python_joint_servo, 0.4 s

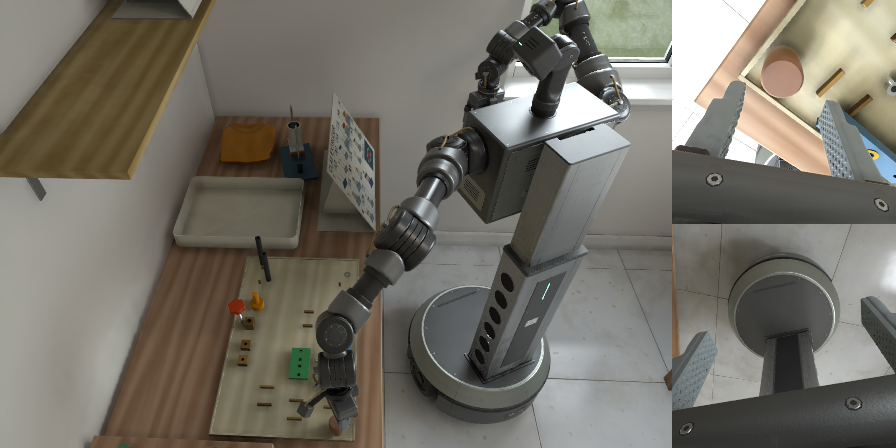R joints 123 11 -110 130 -59 17 -153, 379 -87 993, 0 0 -100, 0 -100 0, 110. L joints 70 138 -136 52 -44 45 -70, -324 744 897, 0 1 -100, 100 3 0, 57. Torso joints 699. Base. Camera -788 916 2063, 63 -25 -73, -39 -92 -2
right.servo_j([2.146, 0.192, -1.921, 2.261, -1.038, 0.295, -2.664])
right.gripper.move(0.110)
left.servo_j([1.226, 2.411, -2.372, 0.911, -0.764, 0.787, -1.228])
left.gripper.move(0.057)
torso.move(0.699)
base.move(0.000, 0.000, 0.000)

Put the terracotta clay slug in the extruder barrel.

right.servo_j([2.147, 0.192, -1.920, 2.263, -1.037, 0.295, -2.662])
left.servo_j([1.228, 2.411, -2.374, 0.908, -0.764, 0.789, -1.229])
